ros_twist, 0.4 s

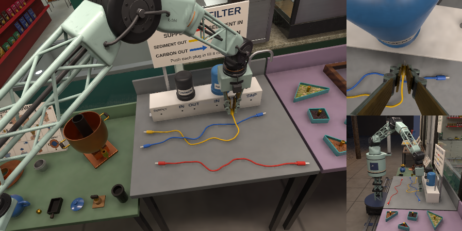R 791 655 59, 0 10 -100, 100 1 1, 13. Camera 597 -95 832, -8 70 -71, 99 -5 -15

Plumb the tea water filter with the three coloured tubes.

twist: {linear: {x: 0.002, y: -0.006, z: -0.053}, angular: {x: 0.02, y: 0.01, z: 0.00}}
gripper: {position: 0.000}
